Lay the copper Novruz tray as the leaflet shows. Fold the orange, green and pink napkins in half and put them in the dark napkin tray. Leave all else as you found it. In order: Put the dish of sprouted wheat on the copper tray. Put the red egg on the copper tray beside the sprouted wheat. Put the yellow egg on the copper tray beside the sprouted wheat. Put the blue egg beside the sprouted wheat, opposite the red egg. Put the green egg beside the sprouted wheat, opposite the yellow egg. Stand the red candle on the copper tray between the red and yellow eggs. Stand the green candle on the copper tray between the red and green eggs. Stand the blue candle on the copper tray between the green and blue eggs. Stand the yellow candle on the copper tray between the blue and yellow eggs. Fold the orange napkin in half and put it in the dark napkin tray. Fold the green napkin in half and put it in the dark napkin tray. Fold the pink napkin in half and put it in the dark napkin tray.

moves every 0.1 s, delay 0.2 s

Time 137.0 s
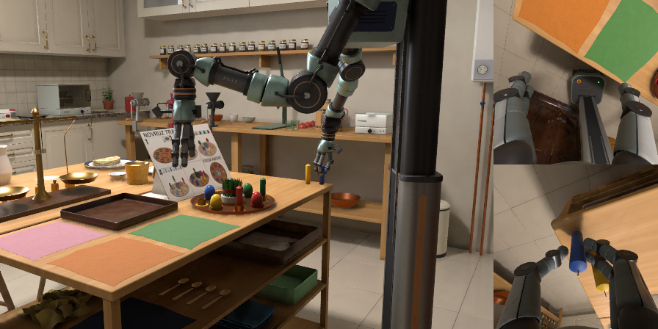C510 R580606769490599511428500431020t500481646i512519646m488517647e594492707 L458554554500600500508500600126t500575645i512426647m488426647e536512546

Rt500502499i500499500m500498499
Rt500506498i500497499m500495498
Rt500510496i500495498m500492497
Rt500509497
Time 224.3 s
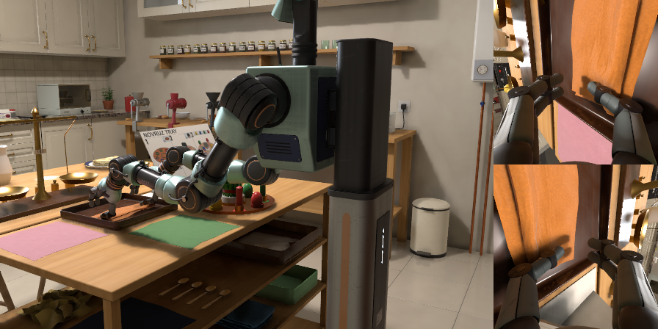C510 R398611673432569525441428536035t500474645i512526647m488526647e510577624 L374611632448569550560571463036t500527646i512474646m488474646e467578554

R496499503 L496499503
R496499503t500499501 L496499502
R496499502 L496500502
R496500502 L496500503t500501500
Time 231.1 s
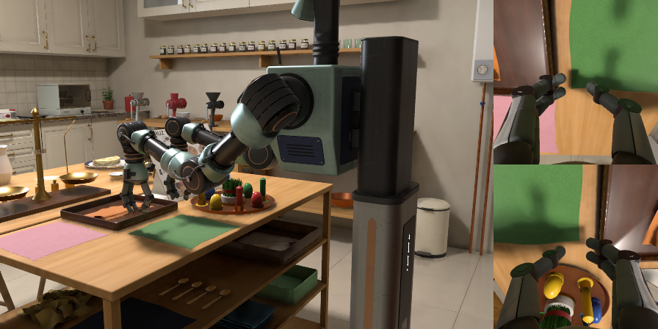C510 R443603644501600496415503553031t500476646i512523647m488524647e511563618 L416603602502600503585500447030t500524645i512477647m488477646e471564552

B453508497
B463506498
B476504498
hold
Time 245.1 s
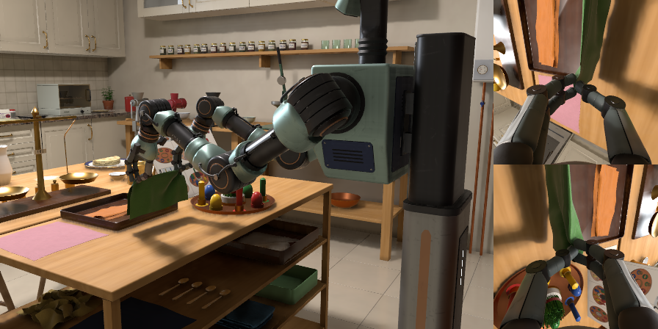C510 R441578642454587516426452548000t500495645i512505646m488504643e534560601 L414578601466587535573548452000t500507646i512493647m488495646e490560533

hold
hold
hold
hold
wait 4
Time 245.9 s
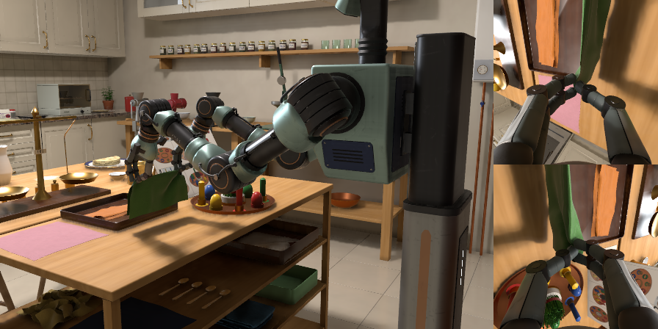C510 R441578642454587516426452548000t500495645i512505646m488504643e534560601 L414578601466587535573548452000t500507646i512493647m488495646e490560533

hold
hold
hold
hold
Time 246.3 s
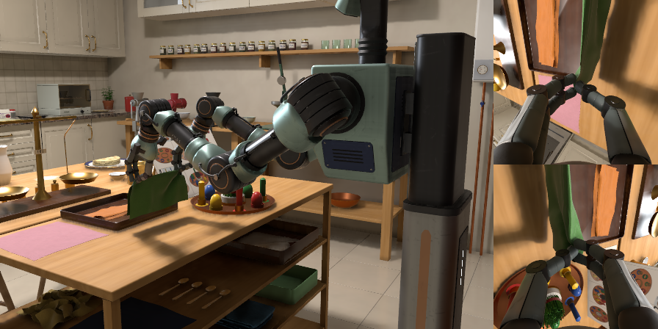C510 R441578642454587516426452548000t500495645i512505646m488504643e534560601 L414578601466587535573548452000t500507646i512493647m488495646e490560533

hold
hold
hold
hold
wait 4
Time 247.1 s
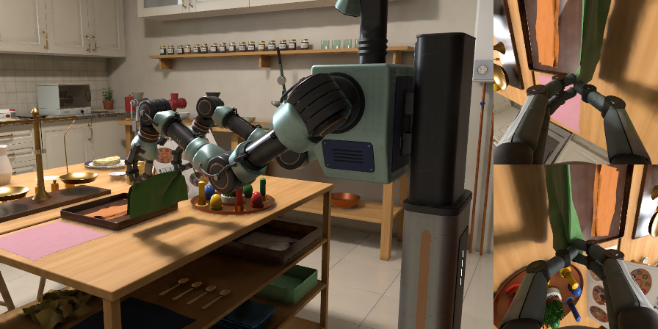C510 R441578642454587516426452548000t500495645i512505646m488504643e533560601 L414578601466587535573548452000t500507646i512493647m488495646e490560533

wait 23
B503499500
B512498501
B525496502
B538494503
B547492504
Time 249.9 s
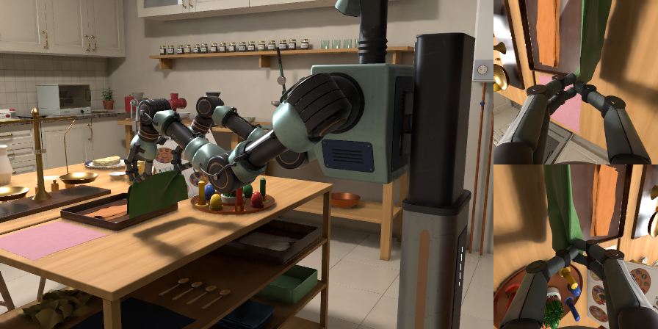C510 R440578643454587517426452547000t500495645i512505646m488504643e532560602 L413578601465587535573549452000t500507646i512493647m488495646e489560535

B550491505
B550491504
B548491504
B542492504
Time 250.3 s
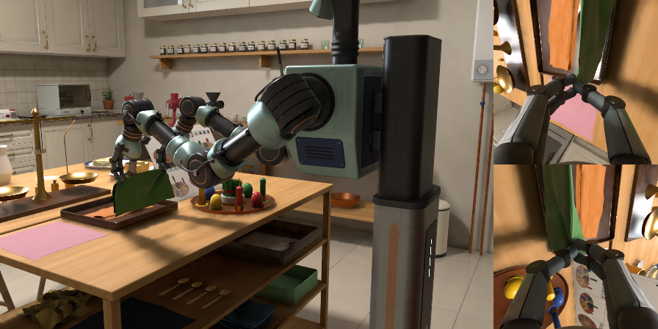C510 R423579655454588516425453547000t500495645i512505646m488504643e517559614 L397579613466587534574548453000t500507646i512493647m488495646e474559546

B532494503
B520497501
hold
hold
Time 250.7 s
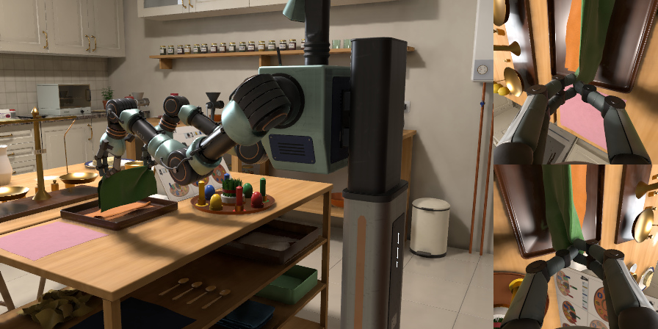C510 R409579666454587515425453546000t500495645i512505646m488504643e503560626 L383579624465587534575548454000t500507646i512493647m488495646e461560558

hold
hold
hold
hold
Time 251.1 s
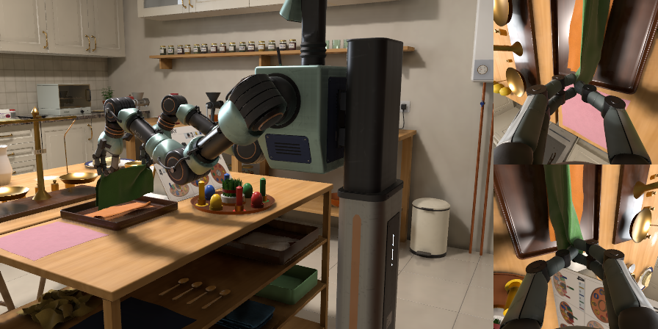C510 R409578666454587515425452546000t500495645i512505646m488504643e502560627 L383578624465587535574549454000t500507646i512493647m488495646e460560559

hold
hold
hold
hold
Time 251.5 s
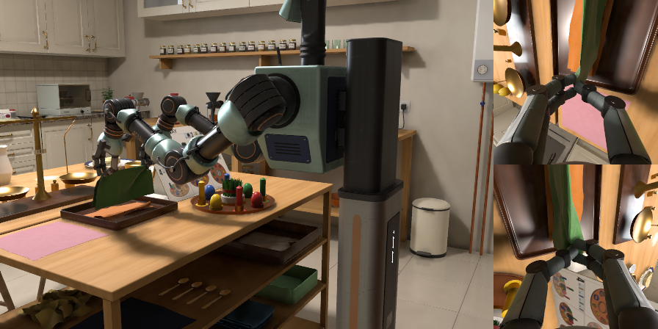C510 R408579666454587515425452546000t500495645i512505646m488504643e501560627 L382578625465587534575548454000t500507646i512493647m488495646e460560559

R501499500 L501499500
hold
hold
hold
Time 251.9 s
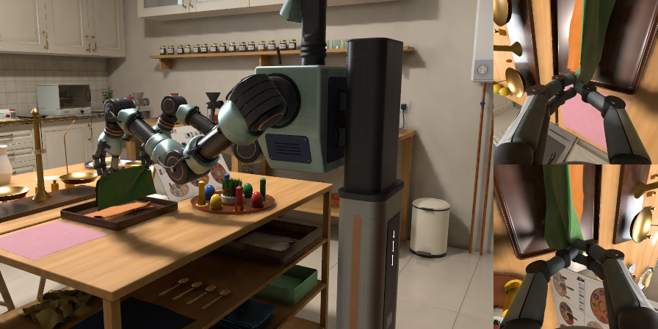C510 R408578666454587515425452546000t500495645i512505646m488504643e501560627 L382578624465587534575548454000t500507646i512493647m488495646e460560559

hold
hold
hold
hold
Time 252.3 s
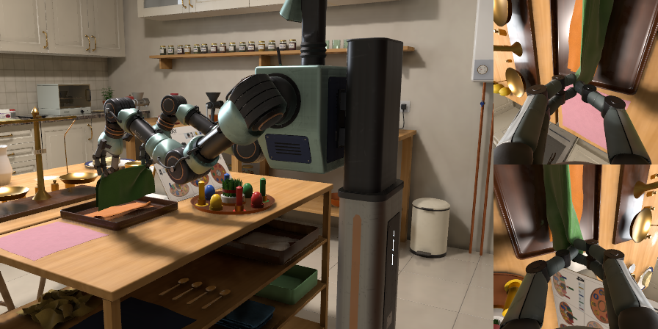C510 R408578666454587515425452546000t500495645i512505646m488504643e501559627 L382578625465587534575548454000t500507646i512493647m488495646e460560559

hold
hold
hold
hold
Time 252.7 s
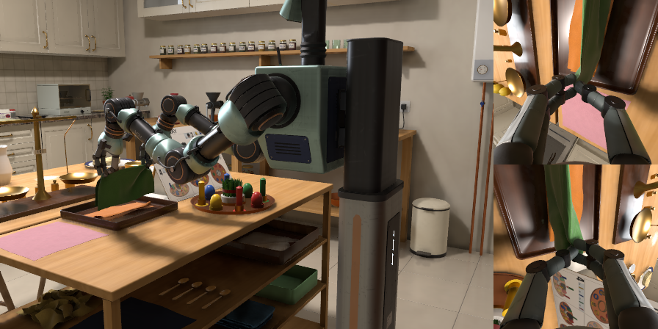C510 R408578666454587515425452546000t500495645i512505646m488504643e501559627 L382578625465587534575548454000t500507646i512493647m488495646e460560559

hold
hold
hold
hold
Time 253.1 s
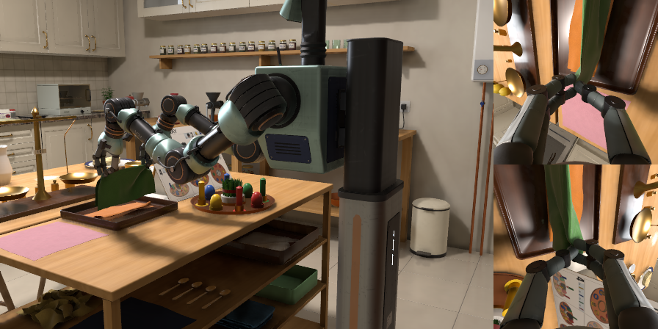C510 R408578666454587515425452546000t500495645i512505646m488504643e501559627 L382578625465587534575548454000t500507646i512493647m488495646e460560559

hold
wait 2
R499500501 L498499500
R497500502501500501500 L496499501501500501500
R493500505501500502500 L492500504501500502500
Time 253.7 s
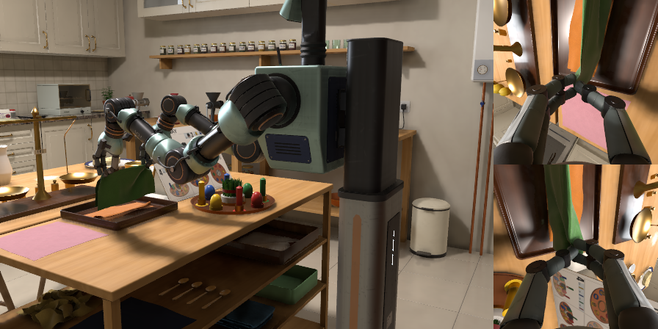C510 R408578666454587515425452546000t500495645i512505646m488504643e501559627 L382578625465587534575548454000t500507646i512493647m488495646e460560559

R490500508502500503500 L489501506501500503500
R486500511503500503500 L486500508502500504500
R484501512503500504500 L484500510502500504500
R484501512503501504500 L482500510502499504500
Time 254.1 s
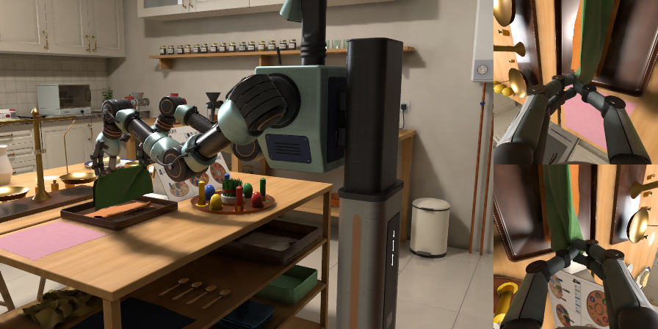C510 R405579668452586517426450545000t500495644i512505646m488504643e501558628 L379579627463586535573550455000t500507646i512493647m488495646e458558559

R485501511503501504500 L483501510503499504500
R485503511503500504500 L484504509503500505500
R487507510502500504500 L486508507502500504500
R493513506 L492513504
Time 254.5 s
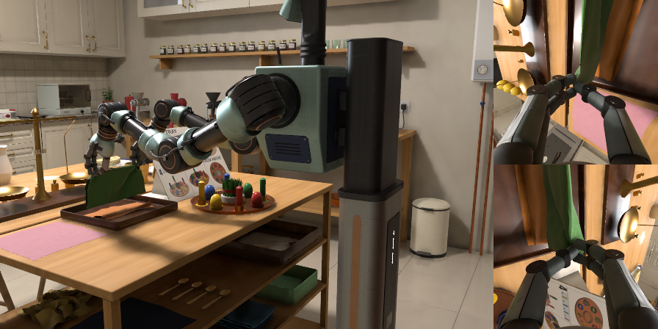C510 R397580673448583521429444543000t500495644i512505646m488504643e499552631 L371579632458583538571556457000t500507646i512493647m488495646e455552560

R499518502500500500500 L498517501500500500500
R504520499499500498500 L503519497499500499500
R507519497499500498500 L506519495499500498500
R510518494498500498500 L509518493498500497500
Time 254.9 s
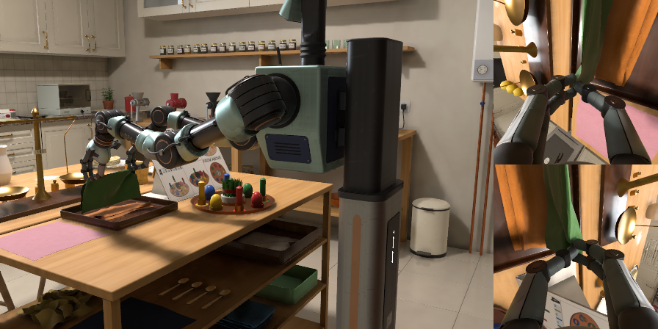C510 R393585676446581522431442542000t500495644i512505646m488504643e498550633 L367585634456581539569558457000t500507646i512493647m488495646e453550560

R513517493498500498500 L511517492498500497500
R514515493498500497500 L512515491499500497500
R514515492498500497500 L513515491499500497500
R514514492498500497500 L514514490498500497500
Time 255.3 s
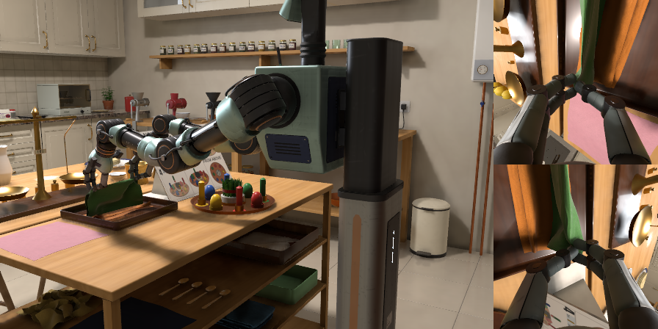C510 R396593674448583520429445544000t500495644i512505646m488504643e500554632 L370593632459583537572554456000t500507646i512493647m488495646e455554559

R515514492498500497500 L514514490498501497500
R515514492498500497500 L514514491498501497500
R515514491497499497500 L514514490498500497500
R515514491497499497500 L514514490499500497500
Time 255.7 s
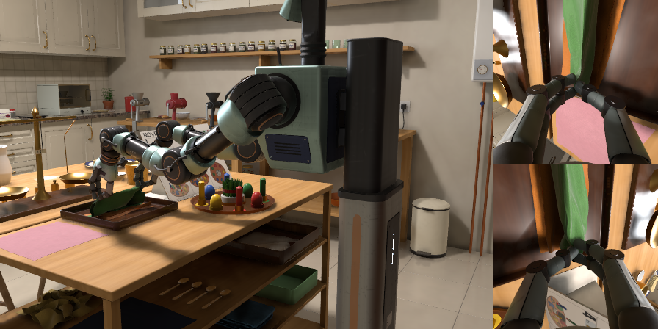C510 R402600671452586517426450546000t500495644i512505646m488504643e503560629 L376600629463586536574550455000t500507646i512493647m488495646e458560557

R515513492498500497500 L514513491499500497500
R516513491498500497500 L515512490498501496500
R516511491498500498500 L516511489498501496500
R515508491498499498500 L514509490
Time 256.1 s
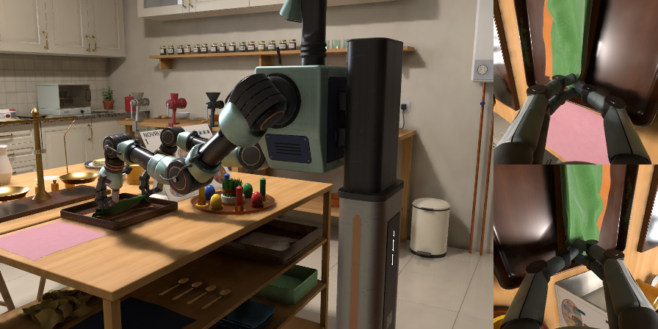C510 R407606667456589514424455547000t500495644i512505646m488504643e506566627 L382606625467588534576546454000t500507646i512493647m488495646e462566555

R514506492498499498500 L513507491499500498500
R511504494 L510504493
R507503496 L506502495
L503500497
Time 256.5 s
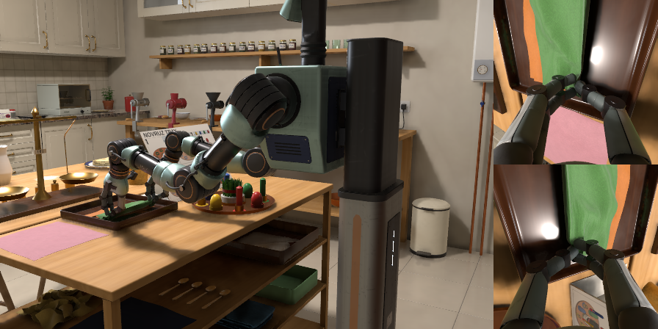C510 R414611663458590511422458548000t500495644i512505646m488504643e510571624 L388611621472590533577542452000t500507646i512493647m488495646e466571553

R502499499
hold
hold
hold
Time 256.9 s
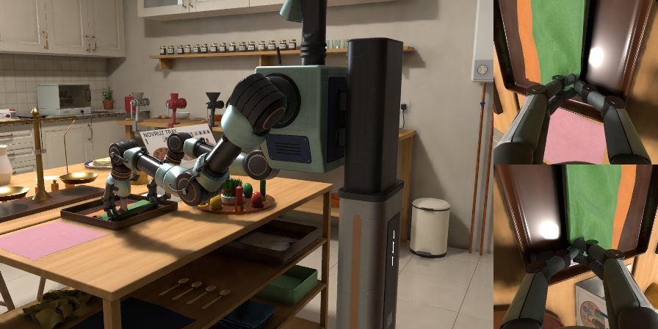C510 R415612662458590510422459548000t500495644i512505646m488504643e511573623 L389612621472590533578541452000t500507646i512493647m488495646e468572553

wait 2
R503499499499500498500 L502499498499500499500
R504499498499500497500 L503500497498500498500
R506499498498501496500 L504500496497500496500
R507500496497501495500 L506500495496500495500
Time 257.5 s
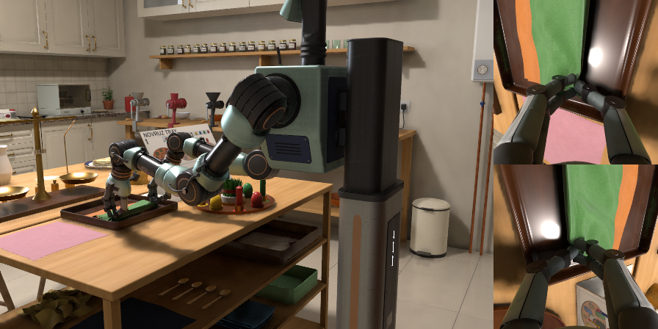C510 R416612662460591509422461548000t500495644i512505646m488504643e511572623 L390612620473591532578540452000t500507646i512493647m488495646e468572553

R506500497498500495500 L505499495497500496500
R505499498499500497500 L504499496498500498500
L502499497498499499500
R502499499499500499500
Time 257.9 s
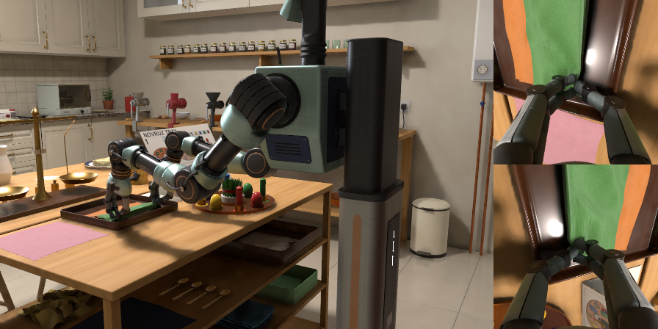C510 R418612661466594507420467549000t500495644i512505646m488504643e509571624 L392612619479594528580533450000t500507646i512493647m488495646e466571553

hold
hold
L500499498
hold
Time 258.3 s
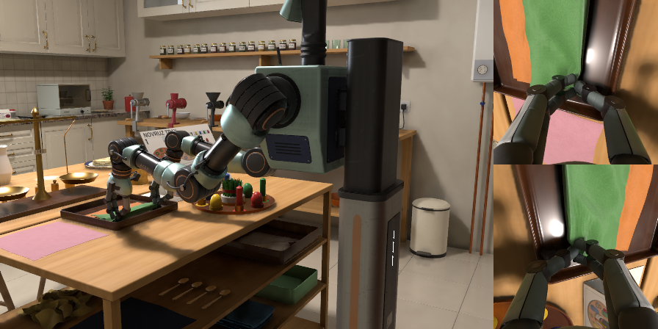C510 R418612661467594506419468550000t500495644i512505646m488504643e509571624 L392612619479594527581532451000t500507646i512493647m488495646e466571554

hold
R502498500t500520488i500483491m500491496 L501498498t500476486i500520490m500517492
R503497500t500509494i500493496m500499499 Lt500488492i500510494m500507495
Rt500491499i500509499m500512502 L501497497500501500500t500506498i500493498m500492499
R502497499t500481501i500517500m500519503 L501497497t500516499i500484499m500483500
R502497499t500480502i500518501m500518503 L501497498500500499500t500518501i500483500m500482501
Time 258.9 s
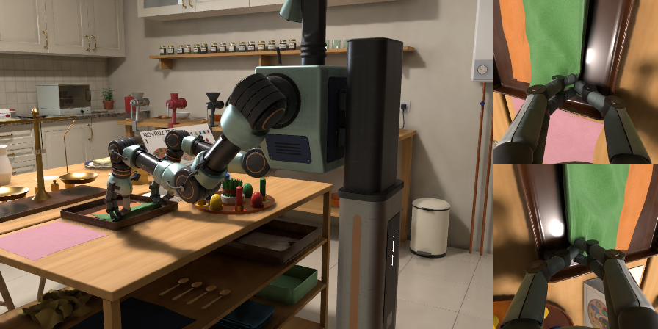C510 R418612661467594506419468550000t500495644i512506646m488505643e509571624 L393612619479594527581532451000t500507645i512493647m488494646e466571554

R502497498500499499500t500487502i500512501m500510502 L502497499t500513501i500488501m500488501
R502498498t500496501 L502497499t500505501i500496501m500496501
R502497498i500501500 L502498498t500501500
L502497499
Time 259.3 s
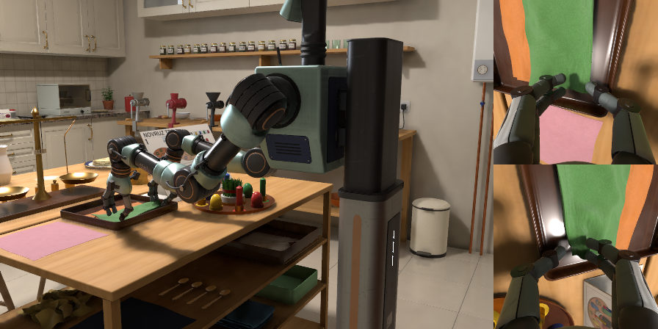C510 R419611661468594506419469549030t500476646i512523646m488522647e509571624 L393611618480594527581531450030t500524645i512477646m488477646e466571553

R502497499 L502497499
hold
hold
R501499499
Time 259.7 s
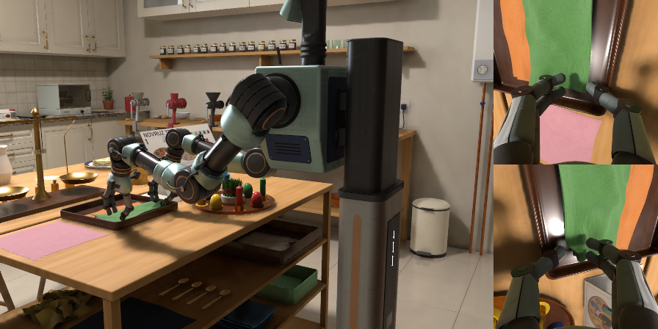C510 R419611660468595506419469549031t500476646i512523646m488523647e509571624 L393611617480594527581531450030t500524645i512477647m488477647e466571553

hold
L501498499
R501496500 L501496499
R501492500 L501493499
R500486500 L500486500
R498482501 L498481501499500500500
R492482505502501500500 L492483506499500501500
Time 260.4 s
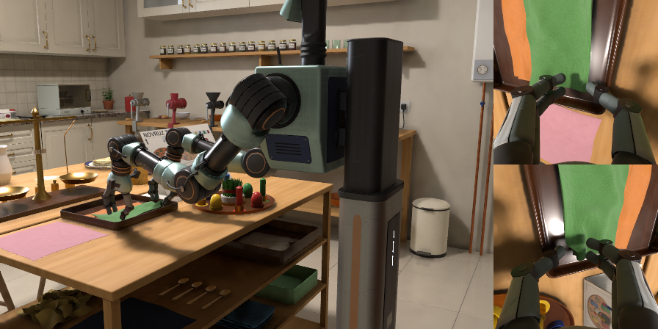C510 R420609660468594506419469549030t500476646i512523646m488523647e509571624 L393610617480594527581531450030t500524645i512477647m488477647e466571553

R484485509504501500500 L485486510498499503500
R480490511504501501500 L481490512498498504500
R479492512504502501500 L480492513498499505500
R481493511504502501500 L481493512499499505500
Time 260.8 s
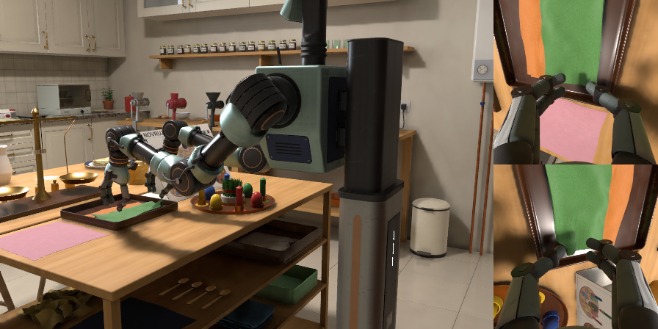C510 R416603662468594509419468549030t500476646i512523646m488523647e505566625 L389603620478594525581532450030t500524645i512477647m488477647e463565556

R484493508504501501500 L485493509499499504500
R490495506503500501500 L490495506499499503500
R494496503502500501500 L494496504
hold
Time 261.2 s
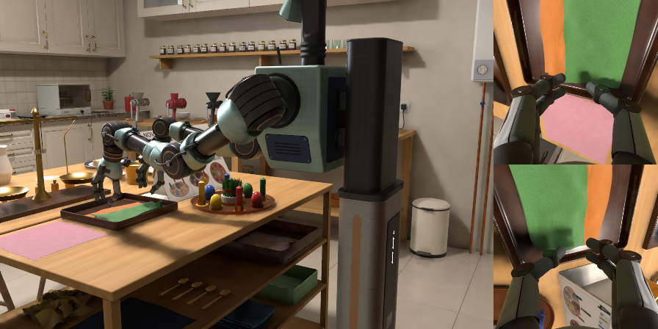C510 R407600667467593515421464549030t500476646i512523646m488523647e500556629 L381600625472593522579535451030t500524645i512477647m488477647e457555560

hold
hold
hold
B500503500
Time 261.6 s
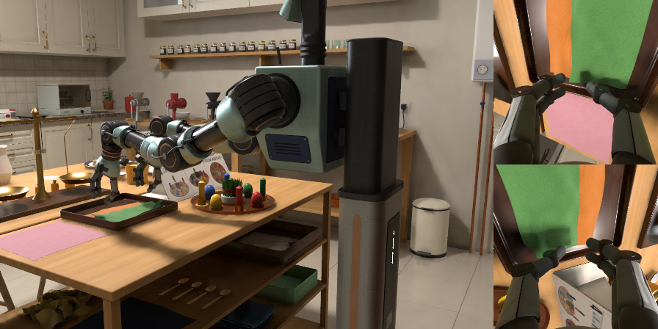C510 R405600668467593517421463549030t500476646i512523646m488523647e499553630 L379600626471593521579536451030t500524645i512477647m488477647e455552560

R501499500 B500510500
B501522499
B501533498
B501543498
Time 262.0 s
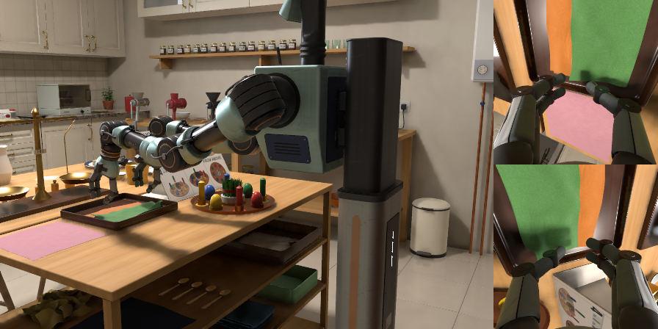C510 R404600667466593516421463549030t500476646i512523646m488523647e498553628 L378600625470593521579536451030t500524645i512477647m488477647e454552559

B501552499
B502558498
B502564498
B502565498
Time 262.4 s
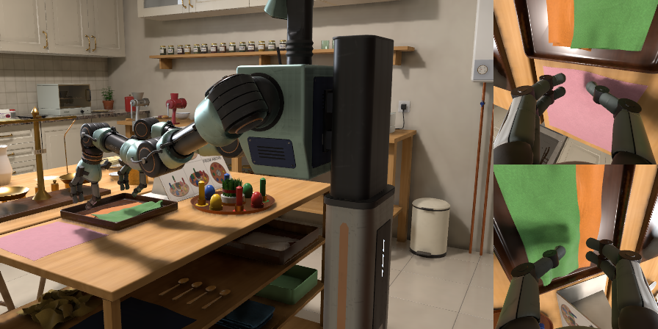C510 R393600651467593517421463549030t500476646i512523646m488523647e488553614 L367600609471593521579536451030t500524645i512477647m488477647e445552545

B502567498
R501498498 B502564497
B502562497
B501556498
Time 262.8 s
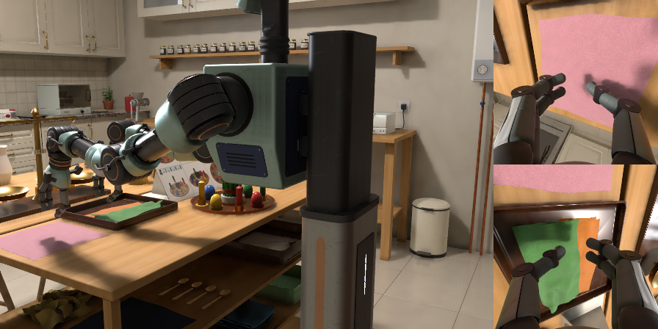C510 R378600628467593517421463549030t500476646i512523646m488523647e474553591 L352600586471593522579536450030t500524645i512477647m488477647e429552522

B501547499
B501539499
B501530499
B500518499
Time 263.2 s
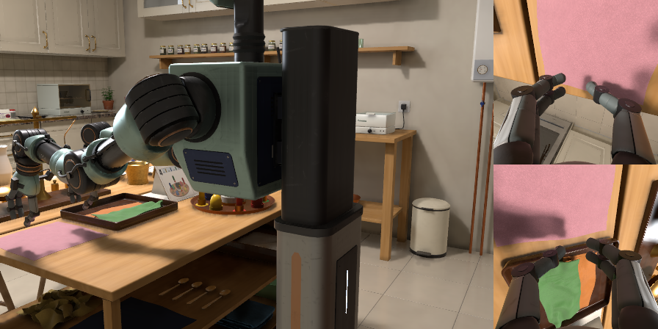C510 R366599609467593517422463550030t500476646i512523646m488523647e461553571 L339600568471593522578536450030t500524645i512477647m488477647e416552502

hold
hold
hold
hold
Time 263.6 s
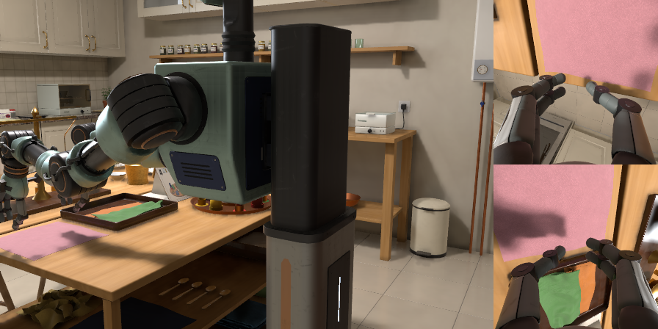C510 R362600604467593518422463550030t500476646i512523646m488523647e456553564 L336600563471593522578536449030t500524645i512477647m488477647e411552495

hold
hold
hold
hold
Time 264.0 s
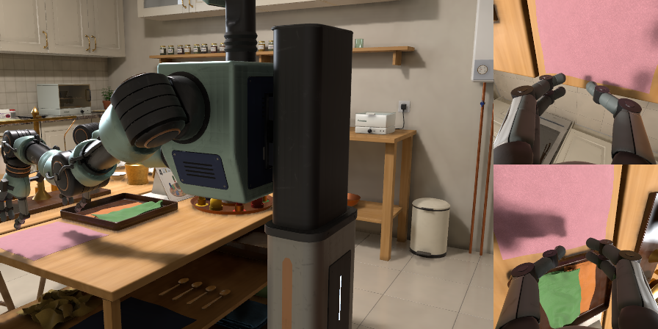C510 R363600605467593517422463550030t500476646i512523646m488523647e456553564 L336600563471593522578536449030t500524645i512477647m488477647e411552496

hold
R502501499 L502501499
R502503499 L502503499
R503508500 L503507500
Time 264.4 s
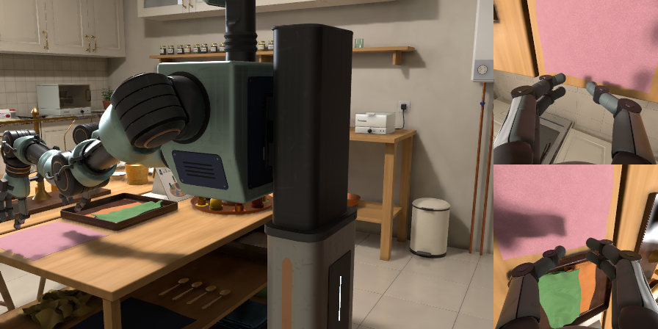C510 R363600605467593517422463550030t500476646i512523646m488523647e456553564 L336600563471593522578536449030t500524645i512477647m488477647e411552496

R505511501 L504511501
R505513501 L504513501
R504513501501501500500 L504513500500500501500
R504513501 L504512500
